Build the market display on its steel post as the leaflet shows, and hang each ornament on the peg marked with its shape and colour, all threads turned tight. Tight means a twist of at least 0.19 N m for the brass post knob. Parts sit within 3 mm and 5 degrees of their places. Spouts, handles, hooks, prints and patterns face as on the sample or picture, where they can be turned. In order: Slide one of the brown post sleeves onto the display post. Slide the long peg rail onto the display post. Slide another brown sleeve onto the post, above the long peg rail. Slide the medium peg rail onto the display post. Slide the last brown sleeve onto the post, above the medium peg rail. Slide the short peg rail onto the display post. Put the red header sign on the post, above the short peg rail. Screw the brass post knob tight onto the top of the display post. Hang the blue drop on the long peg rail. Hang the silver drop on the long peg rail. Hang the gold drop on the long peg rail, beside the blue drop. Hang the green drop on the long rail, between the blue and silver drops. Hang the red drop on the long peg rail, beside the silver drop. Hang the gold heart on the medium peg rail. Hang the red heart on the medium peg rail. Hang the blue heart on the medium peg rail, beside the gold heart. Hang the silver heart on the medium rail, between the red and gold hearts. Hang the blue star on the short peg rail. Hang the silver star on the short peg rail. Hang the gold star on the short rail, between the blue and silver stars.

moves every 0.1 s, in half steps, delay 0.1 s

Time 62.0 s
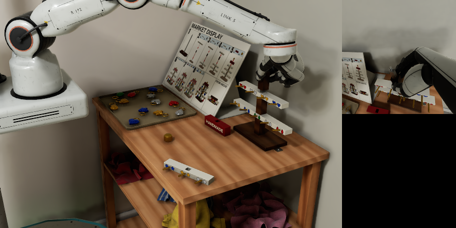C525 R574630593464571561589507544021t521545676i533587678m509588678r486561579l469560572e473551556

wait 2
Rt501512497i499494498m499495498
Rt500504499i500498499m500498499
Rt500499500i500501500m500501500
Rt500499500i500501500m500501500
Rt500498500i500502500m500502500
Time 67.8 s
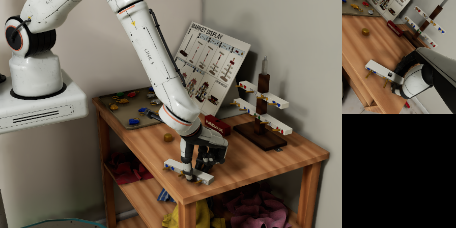C525 R514680531493600506563500577033t522539677i534593678m509595678r486557593l469555584e452532532

Rt500504500i500495500m500496500
Rt500504500i500494500m500496500
Rt500499500i500499500m500495500
Rm500495500
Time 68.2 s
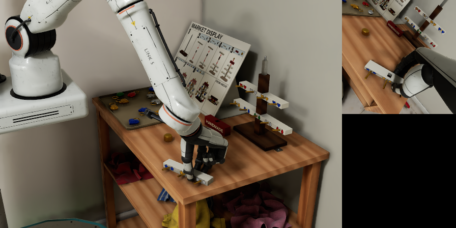C525 R514680531493600506563500577027t521541677i534590679m509591678r486557593l469555584e452532532

Rt501506499i499496499m500499500
Rt501518496i499491498m500496498r500501497l501501497
Rt502527492i498487496m499493496r500500496l501501496
Rt502527491i498486495m499490495r500500496
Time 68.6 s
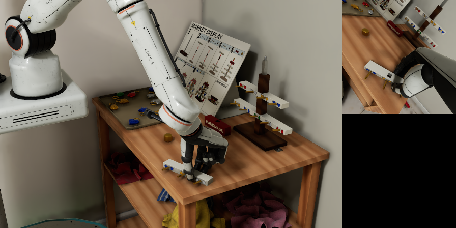C525 R514680531493600506563500577025t521542677i534589678m509589678r486557592l470556583e452532532

Ri498485495m499488495r500500496l501501496
Rr500500496
Rr500500496l501501497
Ri497486496r500501496l500501497
